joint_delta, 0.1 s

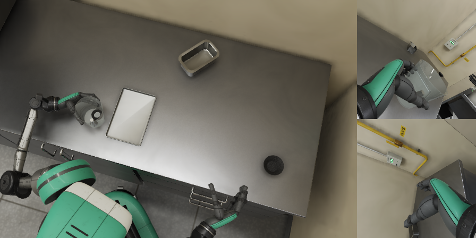R joints 57 53 -28 137 27 -58 153, 542 -95 308, 54 83 13, 83 -50 -27, 96, tips 15 -12 123, 21 106 124, 4 106 125, -13 107 122, -28 104 102. L joints -41 19 74 115 138 -74 8, 251 460 103, 43 -89 -14, -90 -44 -1, 91, tips 16 14 122, 21 -93 126, 4 -90 125, -12 -88 122, -28 -87 110. Torso joints 171. Camera 324 -158 1481, 16 28 -95, 87 -48 0

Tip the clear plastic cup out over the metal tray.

L502507501499496499496485t499473505i500510500m501513498r500503500l500500500
